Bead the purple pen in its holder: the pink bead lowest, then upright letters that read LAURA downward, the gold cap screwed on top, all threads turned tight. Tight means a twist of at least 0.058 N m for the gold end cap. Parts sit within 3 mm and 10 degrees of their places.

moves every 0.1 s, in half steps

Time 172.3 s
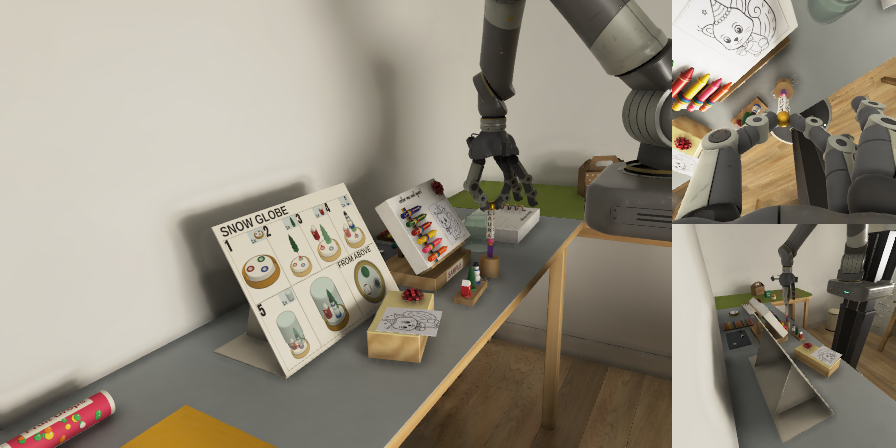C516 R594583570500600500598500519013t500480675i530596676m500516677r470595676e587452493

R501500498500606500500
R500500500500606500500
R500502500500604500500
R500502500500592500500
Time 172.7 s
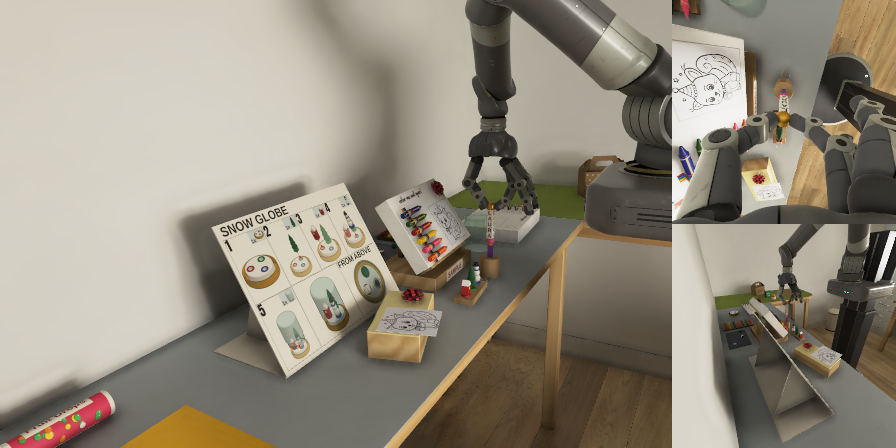C516 R595583569500600500581500442013t500480675i530595676m500516677r470595676e574465486

R498500499500574500500
R500500500500542500500
hold
hold
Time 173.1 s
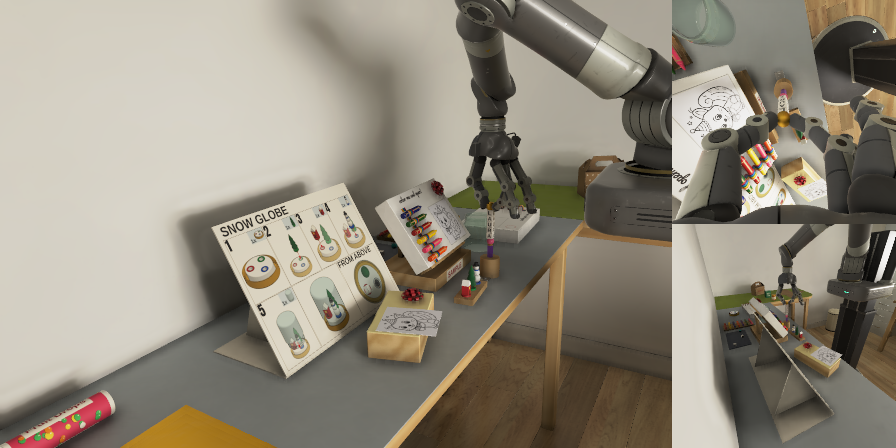C516 R594583569500600500556500417013t500480675i530594676m500516677r470595676e569471483

hold
Rt500518492m500471486
Rt500506498m500490497
Rt500499500m500501500
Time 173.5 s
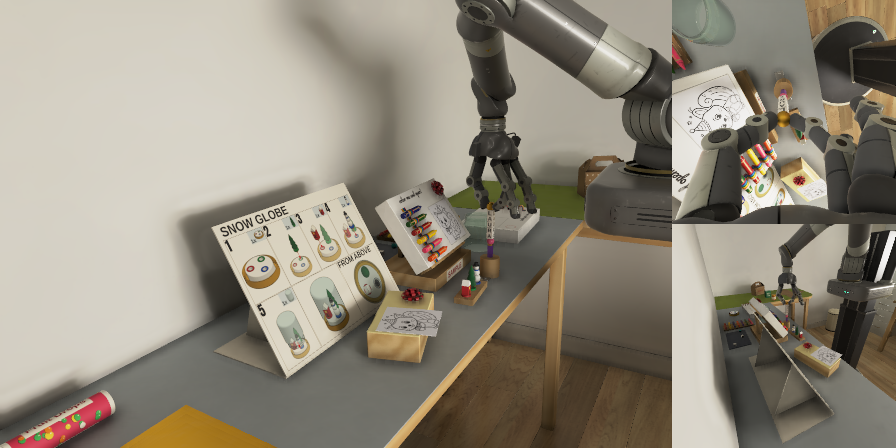C516 R594583569500600500556500417014t500479675i530594676m500517678r470595676e569471484

Rt500498500m500502500
Rt500497500m500503500
Rt500497500m500502500
hold
Ri500510495m500503500r500510495
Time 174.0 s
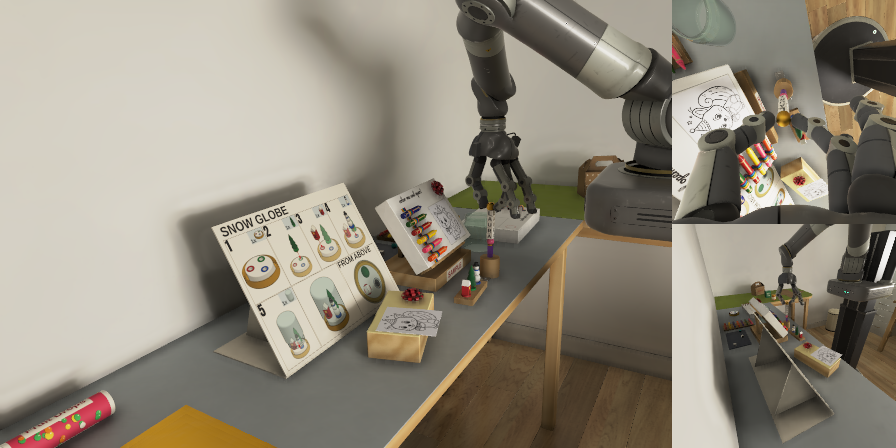C516 R594583569500600500556500417022t500476675i530595676m500520678r470595676e569471484

Rt500499500i500517491m500503500r500519489
Rt500499500i500517491m500503500r500520488
R500500500500496500500i500516489r500518488
R500500500500468500500t500499500i500514490r500512491
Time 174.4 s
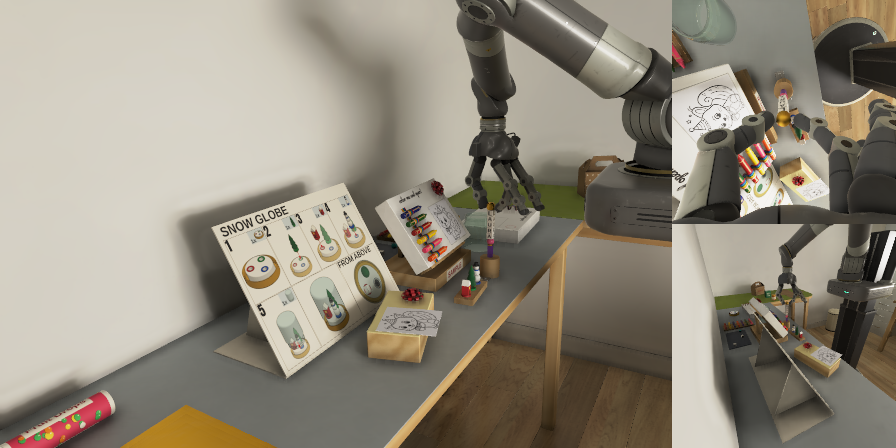C516 R594583569501600500560500420026t500475675i530615664m500523678r470618662e569471484

R502500501500436500500i500511491r500508494
R502500501499414502500r500504496
R502500501500400500500r500502498
R500498500500394500500i500505496
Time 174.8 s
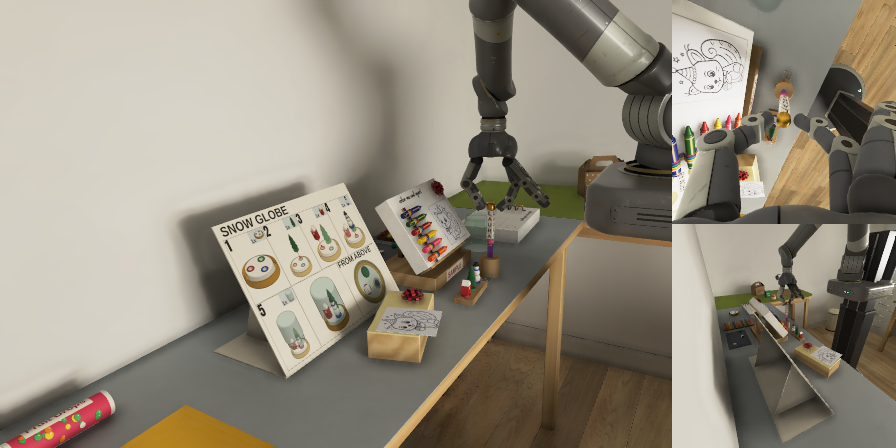C516 R594583570500600500597500476026t500474676i530620661m500524678r470621660e578460488

R501498498500394500500i500505496
R500498500500394500500r500503497
R502500501500394500500r500503497
R499500502500394500500r500503497
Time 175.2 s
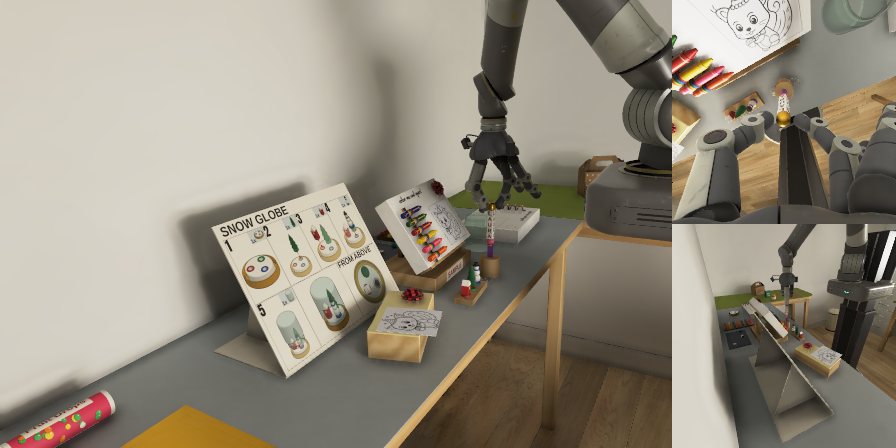C516 R595583570500600500584500555026t500474676i530624657m500524678r470619662e591448496

R499498502500394500500r500503497
R500498500500394500500r500503497
R500498500500396500500r500506494
R498500499500396500500
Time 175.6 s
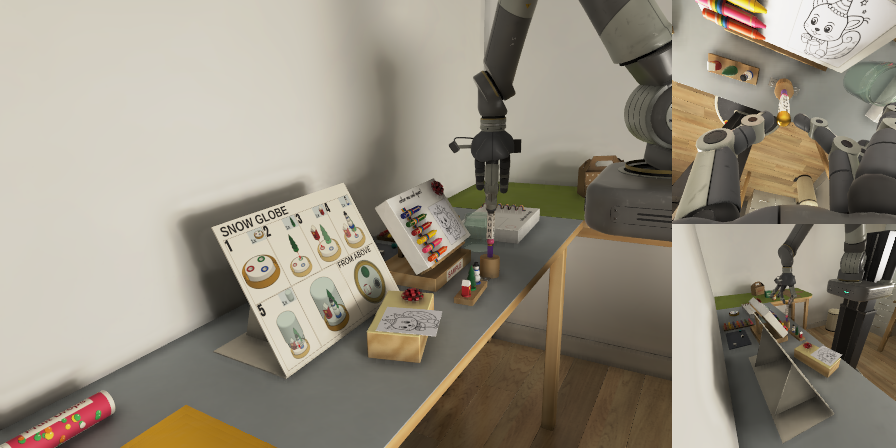C516 R594583570500600500518500598026t500474676i530625657m500524678r470618663e603442502

R498500499500394500500
R500500500500394500500
R500498500500394500500e527492517
R500498500500394500500
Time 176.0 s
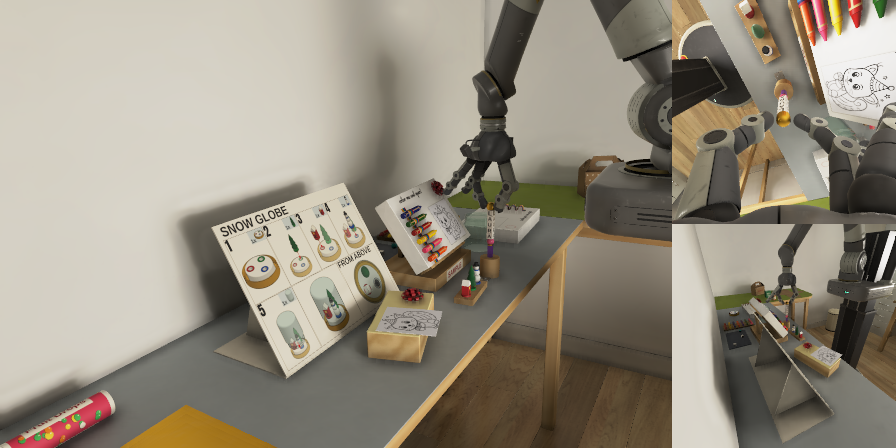C516 R594583570500600500440500580026t500474676i530625657m500524678r470619662e611439507

R498500499500394500500
R501500498500396500500
R502500501500394500500
R500500500498394499500
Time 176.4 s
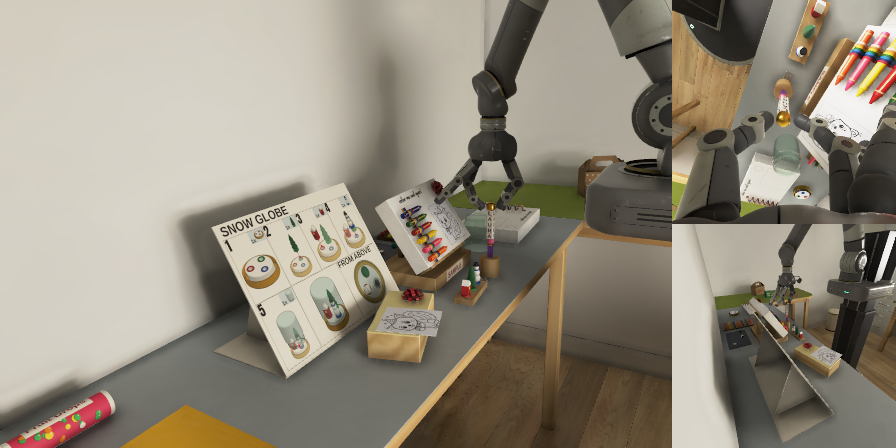C516 R594583570500600500401500511026t500474676i530625657m500524678r470619662e617437511

R500500500498394499500
R500500500500394500500
R501498498502398501500
R501498498500410500500
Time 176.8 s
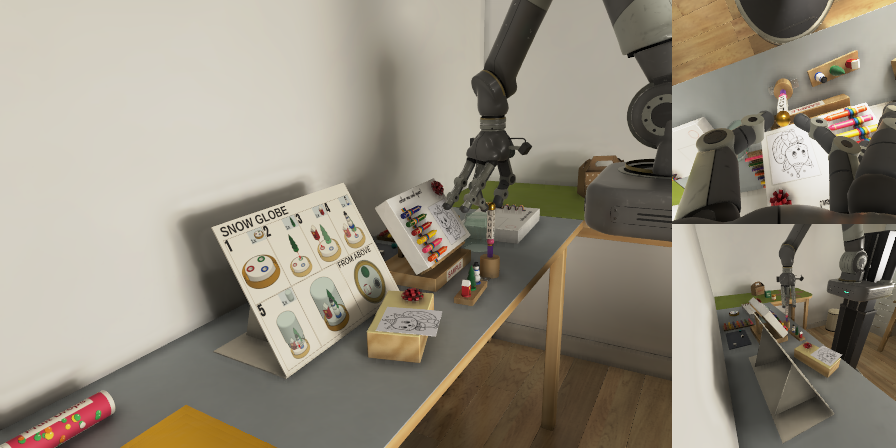C516 R594582569500600500422500437026t500474676i530625657m500524678r470619662e622436514

R500500500500426500500
R500502500500458500500e500500500
R500500500500486500500
hold
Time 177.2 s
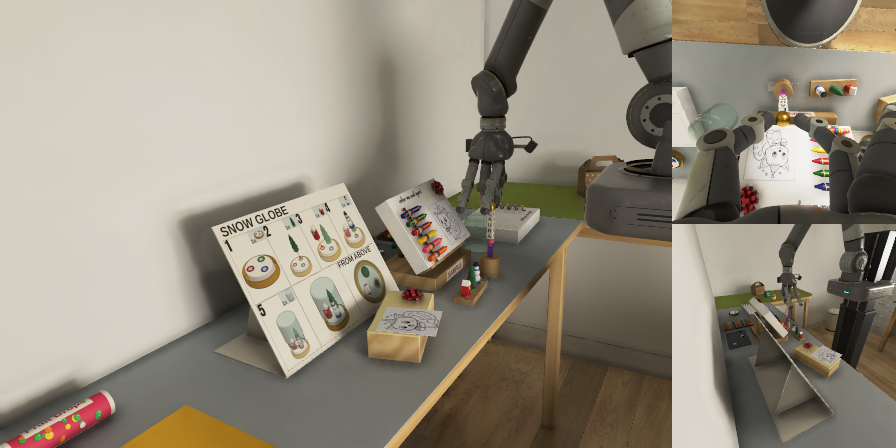C516 R594582569500600500443500418026t500474676i530625657m500524678r470619662e623436514

hold
Rt500503500m500496500
Rt500510500m500495500
hold
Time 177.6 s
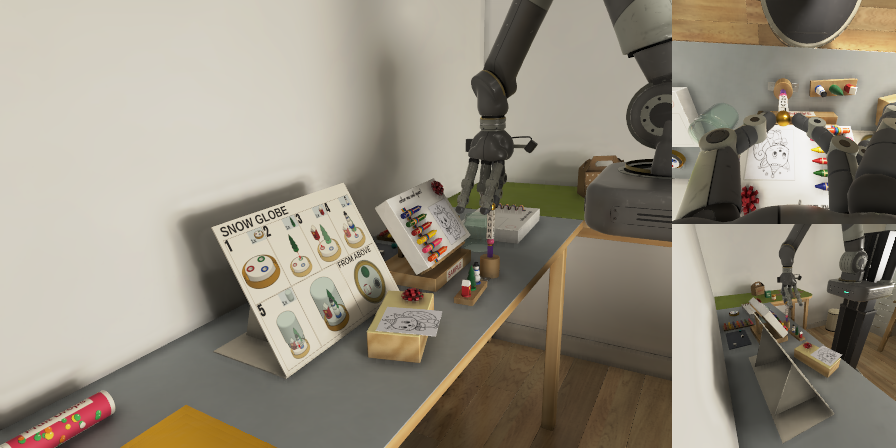C516 R594582569500600500442500418018t500479676i530625657m500520678r470619662e623436514

Rt500504500m500495500
Rt500503499i500499500m500493498
Rt500512495i500496503m500478491r500503498
Rt500521490i500493506m500466483r500499501
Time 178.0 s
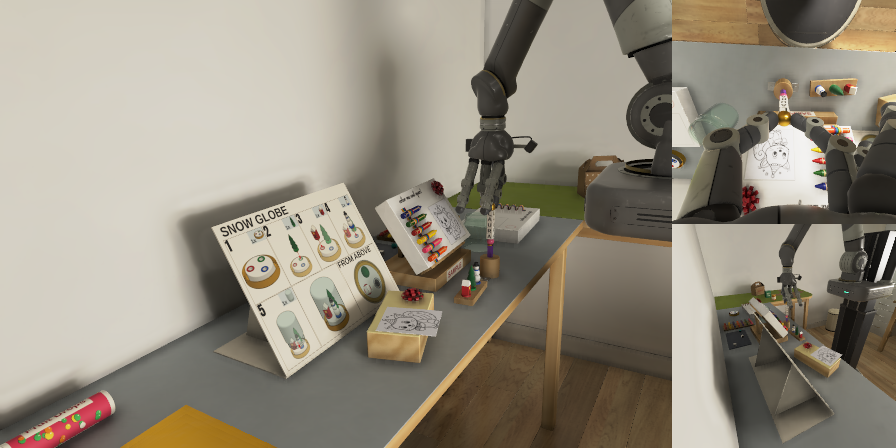C516 R594582569500600500442500418014t500481676i530622659m500518678r470620661e623436514

Rt500523488i500492506m500465481r500495504
R500500500500506500500t500524489i500492506r500492506
R500500500500532500500i500492506m500466482r500492506
R500498500500564500500i500492505m500465481r500494504
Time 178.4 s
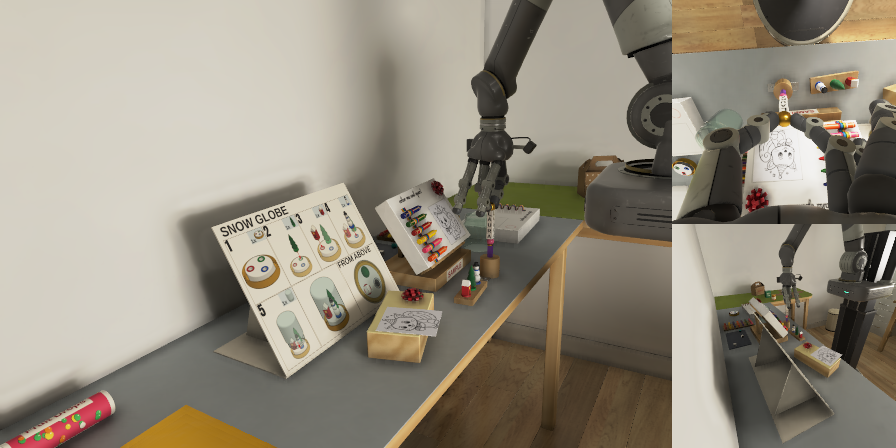C516 R594583569500600500429500430013t500482675i530612666m500517677r470612668e622436514

R500500500500588500500i500492505r500494504
R500500500500600500500i500492505r500495503
R500500500500606500500i500492505r500495503
R502500501500606500500i500492505r500496502
